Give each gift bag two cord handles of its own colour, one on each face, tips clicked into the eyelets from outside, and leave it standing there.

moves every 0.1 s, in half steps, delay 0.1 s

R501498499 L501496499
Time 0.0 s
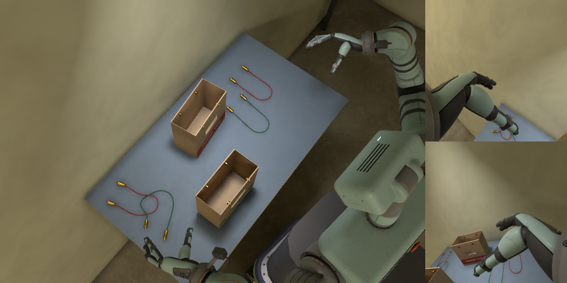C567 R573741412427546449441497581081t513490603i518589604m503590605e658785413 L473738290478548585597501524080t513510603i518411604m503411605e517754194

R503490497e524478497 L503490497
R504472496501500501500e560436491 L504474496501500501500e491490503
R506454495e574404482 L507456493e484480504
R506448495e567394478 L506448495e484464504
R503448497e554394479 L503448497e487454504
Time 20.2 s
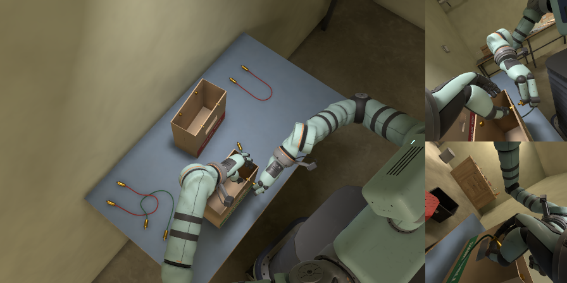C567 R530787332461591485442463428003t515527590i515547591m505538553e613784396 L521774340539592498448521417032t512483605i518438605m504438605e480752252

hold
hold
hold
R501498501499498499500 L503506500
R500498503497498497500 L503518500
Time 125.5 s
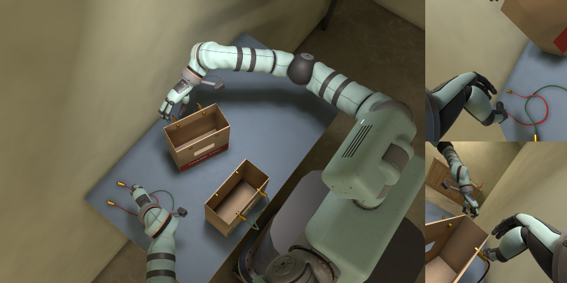C567 R470775386482591462424463447032t513517604i518561605m503562605e566758415 L444803327476597510559522423011t514477590i515444592m505463563e476751232

L505516481497466490500
L505516481497466490500
L505514481497466490500
L505514481497466490500e495510514
L505514481499466488500
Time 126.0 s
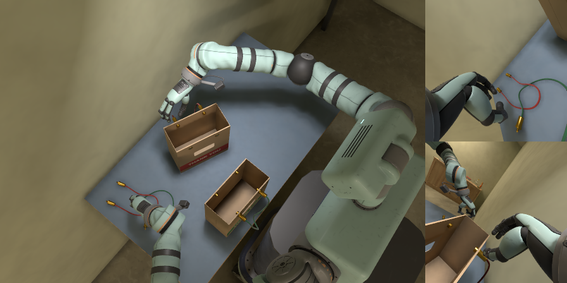C567 R470775386482591462424463447032t513517604i518561605m503562605e566758415 L445809322485599501583513446011t514477590i515444592m505463563e476755234

L504514479499466488500
L504516479500466490500
L504516479502466489500
L504514479502466489500
L504514479503468490500
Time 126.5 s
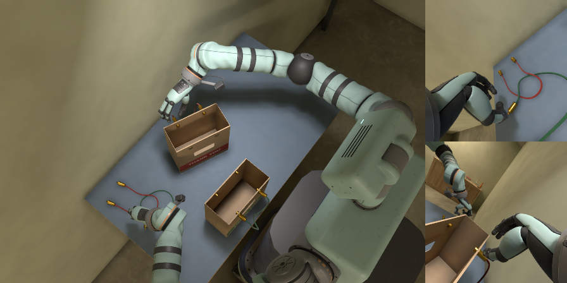C567 R470775386482591462424463447032t513517604i518561605m503562605e566758415 L446814316496600499597503475011t514477590i515444592m505463563e476758236

L503510485502476493500
L504504492502484496500
L503500498
hold
L502496499
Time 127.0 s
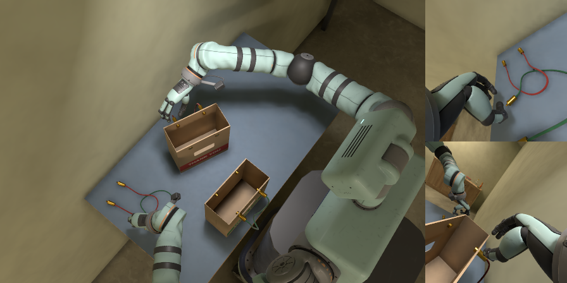C567 R470775386482591462424463447032t513517604i518561605m503562605e566758415 L446816313500600500599500488011t514477590i515444592m505463563e476760236

hold
L503498500
L502508503
L500520507
L498538511
L501550514
L502542509498500501500
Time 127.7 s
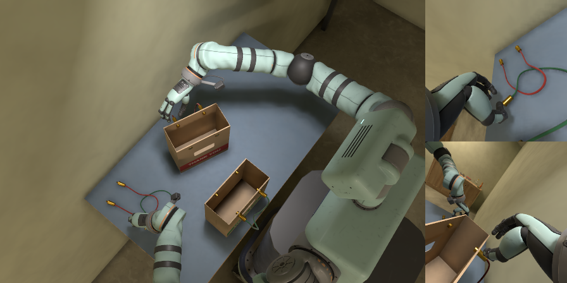C567 R470775386482591462424463447032t513517604i518561605m503562605e566758415 L446823315500600500599500488011t514477590i515444592m505463563e477765239

L501524504
L503510500500500500500
L503504500
hold
hold
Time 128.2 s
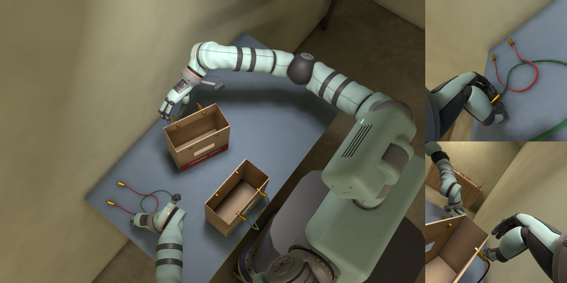C567 R470775386482591462424463447032t513517604i518561605m503562605e566758415 L446828316500600500599500488010t514477590i515444591m505463563e478768241

L503500500t501498500i500502500
Lt500496500i500504500
hold
Li500504501
Lt500498500i500504501
Li500504501
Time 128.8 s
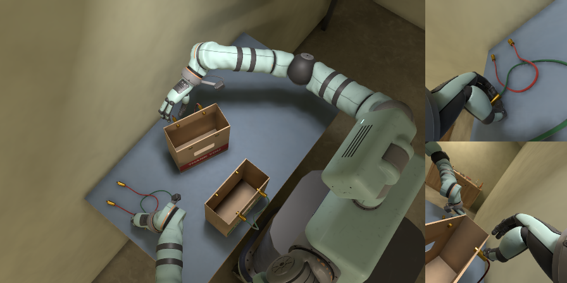C567 R470775386482591462424463447032t513517604i518561605m503562605e566758415 L446828316500600500599500488005t514473590i515448591m505463563e478768241

Lt500498501i500504501
Lt500501500i500501500
Lt501499499i501502499m500500498
Lt501496497i501504497m500500497
L504498499
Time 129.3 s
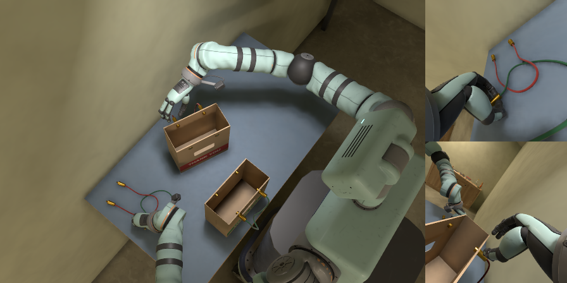C567 R470775386482591462424463447032t513517604i518561605m503562605e566758415 L446828316500600500599500488003t514473590i516451591m505463562e478768241

L504492499t501494498i501505498m500500497
L503482500m500500497
L500474503500504500500
L498472504500510500500i500505498m500500497e492478499
L496472508500522500500
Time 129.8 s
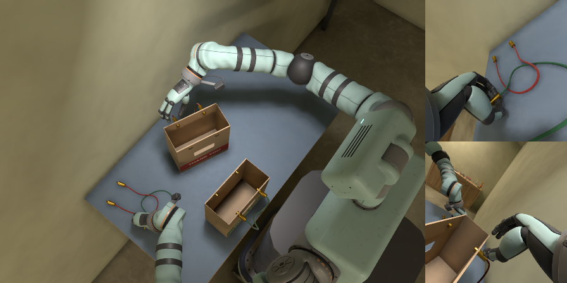C567 R470775386482591462424463447032t513517604i518561605m503562605e566758415 L446825317500600500599500486002t515472590i516451591m505463557e477765240

L494474512500532500500
L491478514500536500500m500500498
L491484514500536500500
L492486513500536500500
L494488515501536502500i501506498m500499498
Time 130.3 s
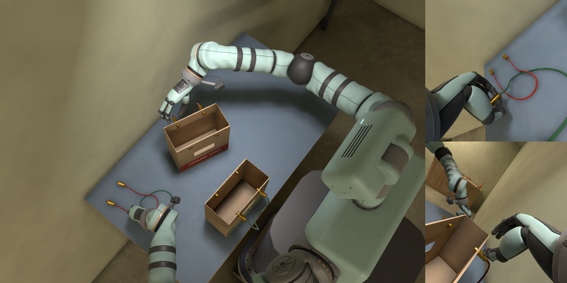C567 R470775386482591462424463447032t513517604i518561605m503562605e566758415 L443820320500600499590500457002t515472590i515451591m505463554e476759237

L492490513502536499500
L492490513502536499500
L492492513500536500500
L492494513500536500500
L492496513500536500500
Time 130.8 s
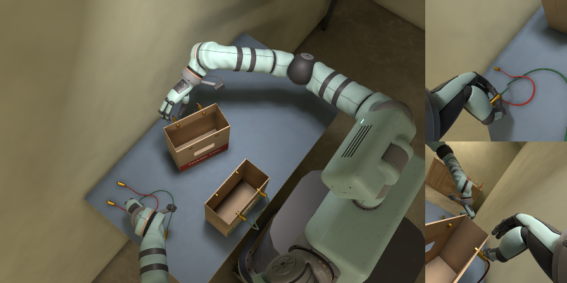C567 R470775386482591462424463447032t513517604i518561605m503562605e566758415 L440819324500600500568499426002t515472590i515452591m505462553e475756238

L491498512500536500500
L492496513500538500500
L492496513501538502500
L492496513501536502500
L492496513500536500500
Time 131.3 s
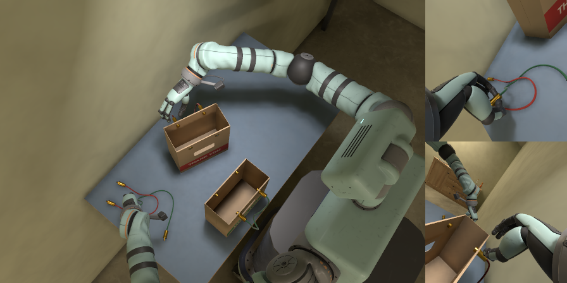C567 R470775386482591462424463447032t513517604i518561605m503562605e566758415 L437819328500600500541500409002t515472590i515452591m505462553e473755241

L492496513500536500500
L492496513498536501500
L494498512498536501500
L493500510501536502500
L493502510501538502500
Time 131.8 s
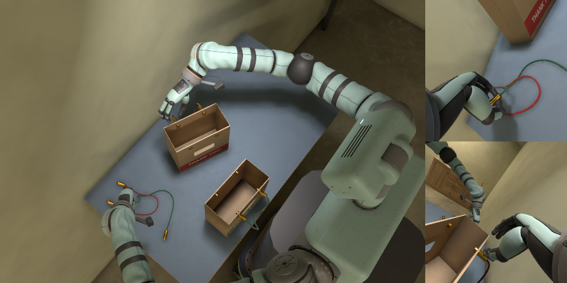C567 R470775386482591462424463447032t513517604i518561605m503562605e566758415 L434819331500600500505500400002t515472590i515452591m505462553e472759248

L493504510500538500500
L491504512498536501500
L491504512498536501500
L493506510500536500500
L493506510500536500500
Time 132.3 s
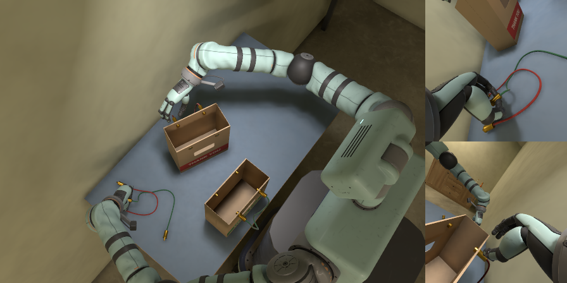C567 R470775386482591462424463447032t513517604i518561605m503562605e566758415 L431821334500600500474500404002t515472590i515452591m505462553e472764262

L493512510498536501500
L494516509498534501500
L498518507498522501500
L502518503500510503500
L504514499500504503500
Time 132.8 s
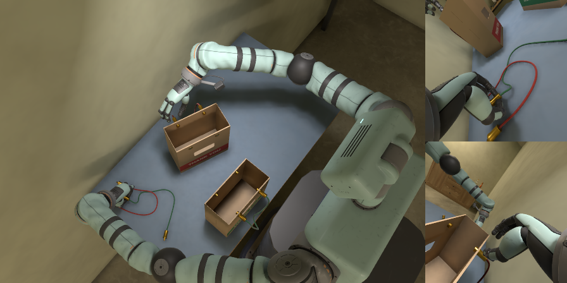C567 R470775386482591462424463447032t513517604i518561605m503562605e566758415 L429827337500600500448500415002t515472590i515452591m505462553e473765279

L505508496t500496499i501504498
L503502498t500499499i500502499
Lt500501500i500499500
Lt500501500
Lt500502500i499497501
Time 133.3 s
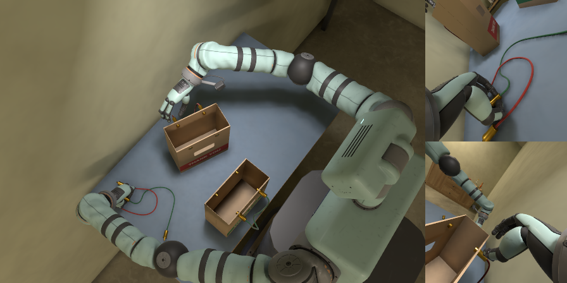C567 R470775386482591462424462447032t513517604i518561605m503562605e566758415 L429828337500600500447500415004t514473590i515452591m505462553e474765281

Lt500502500i499497501
Lt500506501i499492501m500500501
Lt500507500i499490500m500501505
Lt500507501i499489501m500502506
Li499492501m500501506
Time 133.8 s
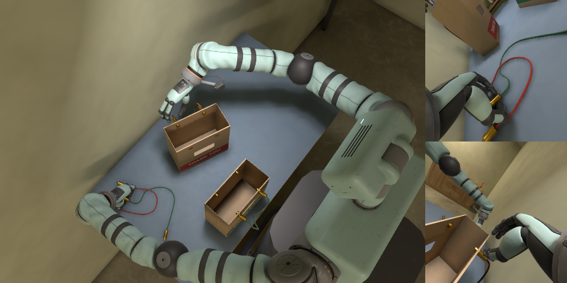C567 R470775386482591462424463447032t513517604i518561605m503562605e566758415 L429828337500600500447499415014t514480590i515443590m505463556e474765281

Li499494501m500500505
Lt499500500i499499501m500500504
Lt500497499i500503500m500500502
Lt500494499i501506499m500500498
Lt500494499i501507499
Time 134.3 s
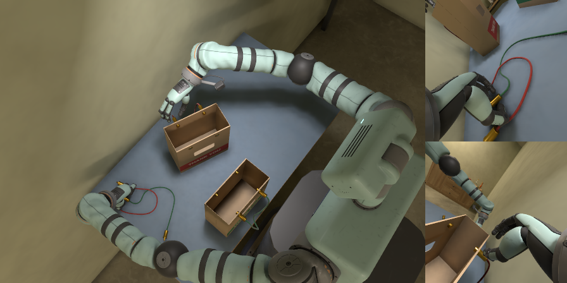C567 R470775386482591462424463447032t513517604i518561605m503562605e566758415 L429828337500600500447500415013t514479590i514442590m505464561e474765281

Lt500495499m500500497
Lt500496499i500503499m500500497
Lt500502501i499496502m500500503
hold
Lt500505502
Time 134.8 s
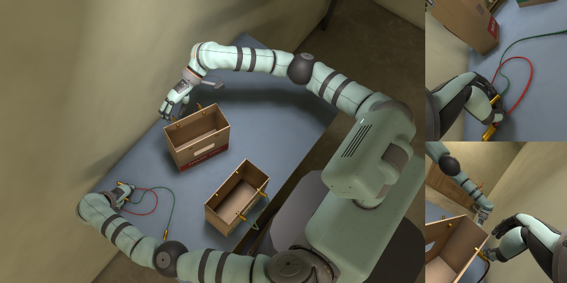C567 R470775386482591462424463447032t513517604i518561605m503562605e566758415 L429829337500600499447499415009t514477590i515445590m505464561e474765281

hold
Li499497501
Lt501502501
L506498498i500497502
L506490498
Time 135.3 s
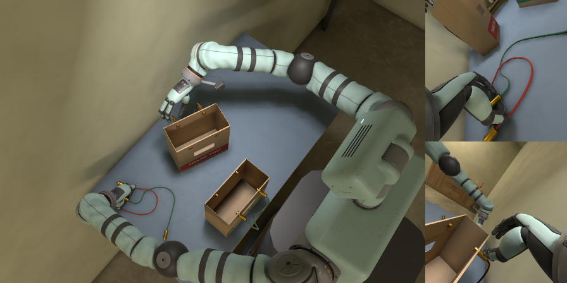C567 R470775386482591462424463447032t513517604i518561605m503562605e566758415 L429828337500600500447499415013t514479591i514443591m505464562e473765280

L503480498
L499464496501498502500t500499500
L494454495502496503500i500501499
L477454490507490510500
L462458486511482514500e491480464
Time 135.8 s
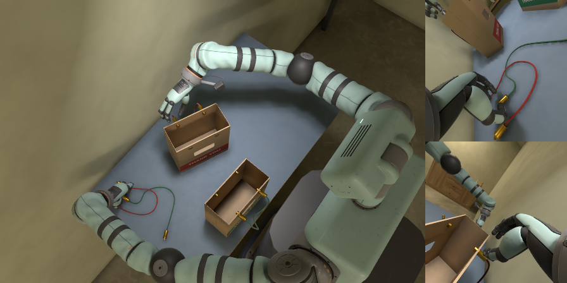C567 R470775386482591462424463447032t513517604i518561605m503562605e566758415 L426820336496600502451500413014t515479591i514442592m505464562e471763274

L454470482512480519500t499497499i500503499
L454480482510482520500t500499499i500502500
L468486487507486515500t500499499i500502499
L482492493503490510500i500500501
hold
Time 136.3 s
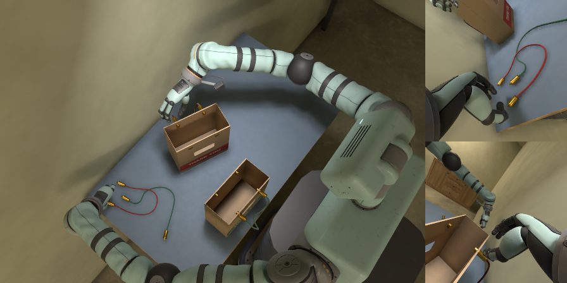C567 R470775386482591462424463447032t513517604i518561605m503562605e566758415 L415816332481598507464500407011t514477590i514444591m505464562e470760266

L502496499
hold
Li500500499
hold
hold
hold
L506494501
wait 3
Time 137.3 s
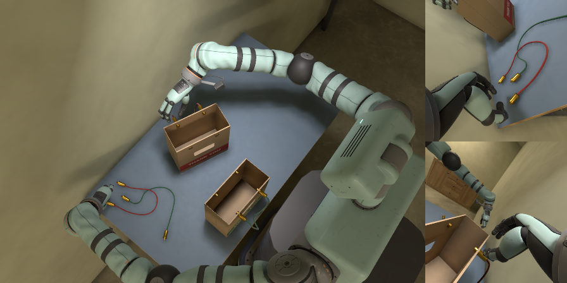C567 R470775386482591462424463447032t513517604i518561605m503562605e566758415 L414815332480598507464500407011t514477590i514444591m505464562e470760265

L507508500
L513522500
L516538501
L517550499500498500500
L514542499
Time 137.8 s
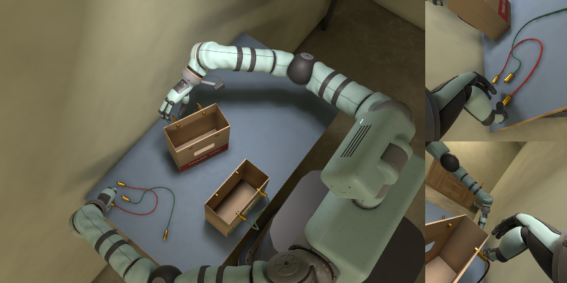C567 R470775386482591462424463447032t513517604i518561605m503562605e566758415 L417824332481598507465500406011t514477590i514444591m505464562e472765266

L510524500
L504510499
L503504500
hold
L504500499i500500501
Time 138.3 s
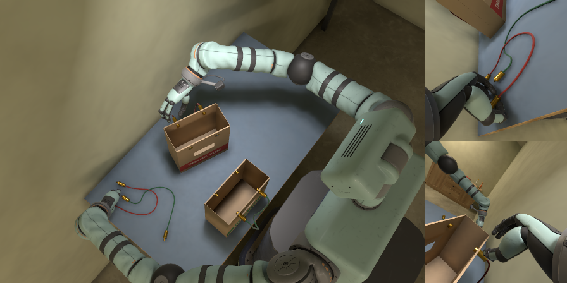C567 R470775386482591462424463447032t513517604i518561605m503562605e566758415 L418828332481598507465500406011t514478590i515444590m505464562e472767267

Lt500500501
Lt500496500i500504501
hold
Lt500496500
Lt500497500i500504501
Li500504501
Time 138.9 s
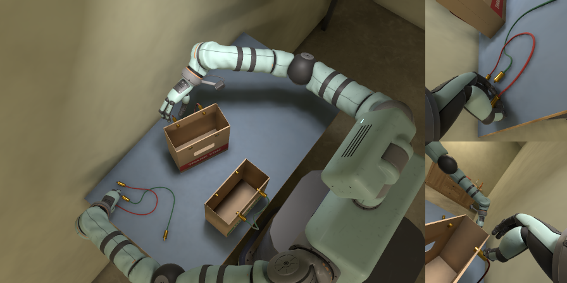C567 R470775386482591462424462447032t513517604i518561605m503562605e566758415 L418828333481598507465500406005t514474590i515448591m505464562e473767267

hold
Lt500502500i500500501
Lt501496498i501505498m500500499
Lt502489494i502511494m500500497
Lt502483491i503515491
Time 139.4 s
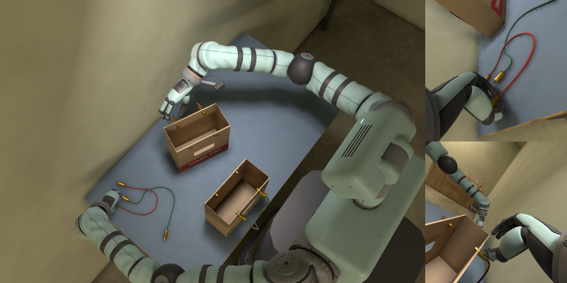C567 R470775386482591462424463447032t513517604i518561605m503562605e566758415 L418828332481598507465500406001t515472589i516452590m505464561e473767267

R508492494500504500500 L503496498t502485492i503513492m500500497
R519484485500510497500 L503488498t502484492i503515492m500500497
R533484470500514490500e527486525 L507478500500502500500t502485493
R543490455498516484500e525478526 L513468500504504499500t501489495i502512494m500500497
R543496445494516479500 L524460502509506498500t501493497i502508496
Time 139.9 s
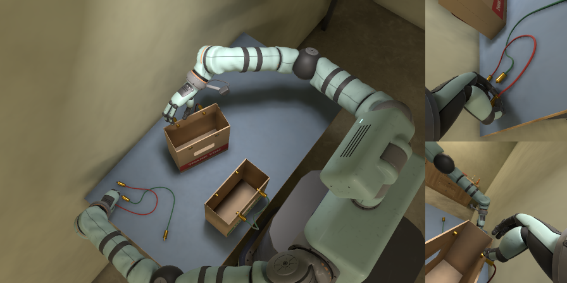C567 R476773379484592464417468455032t513517604i518561605m503562605e571755420 L418825332481598509464501407000t515471589i516452591m505464557e472766264

R534500439495516476500 L539458505514512495500t501494498i501507497m500500497
R521504449495514481500 L550458507518516491500i500508495
R509508468496508488500 L559458508522520489500t502491496i500509494m500499498
R502506486 L564458512523522487500t502489494i501511493
R500500497499500498500 L568458514523522485500t502487493i502512492
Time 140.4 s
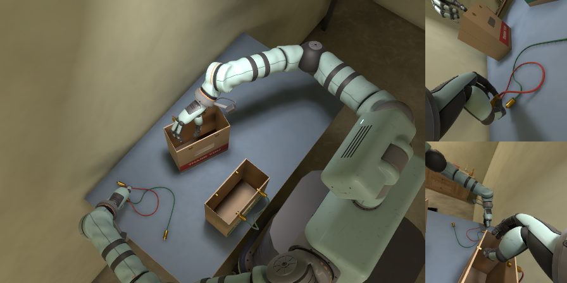C567 R480775368494592461409479464032t513517604i518561605m503562605e571752421 L434813336493595529450522416001t515471590i517452591m505463553e473766254

L574456514521524484500t502485492i502513491e505504484
L579454515518526487500t503484491i501515489e503500488
L583450517514528489500t503485492e502500493
L585450519510528490500t503484491i502516489e500498500
R503498500 L583452520507528492500t504484492e496496505
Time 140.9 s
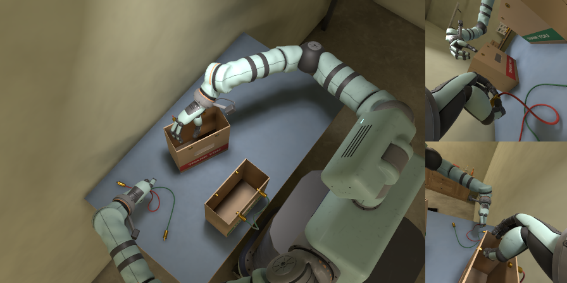C567 R480775368494592461409479464032t513517604i518561605m503562605e571752421 L454802340510591541436537433000t514470589i516452591m505463553e474766249

L584452521505526494500e494494509
L587454525504524495500e494494515
L587458529502524499500e494492522
L588460536500522500500
L586464540498520501500
